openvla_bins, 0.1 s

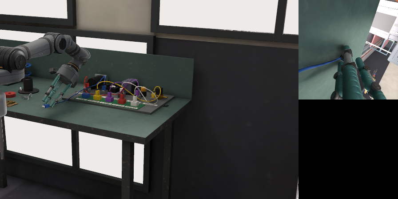R -487 12 1769, -47 79 -40, 51 -12 -85, 34. Base. Camera 555, 3 -96 -29

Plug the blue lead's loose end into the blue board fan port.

128 128 128 127 128 128 47 128 128 128
